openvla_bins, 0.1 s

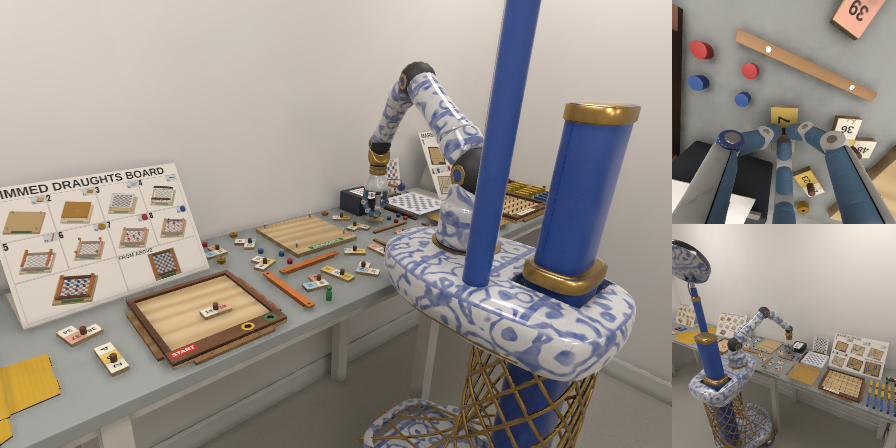R 139 -36 1525, -3 93 36, -84 17 -52, 6, tips 0 -11 145, 9 5 146, -9 6 145. Base. Camera 542, 3 -93 -36

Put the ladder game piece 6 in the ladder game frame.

124 121 117 128 126 128 0 128 128 129 129 128 129 127 129 129 128 128 128
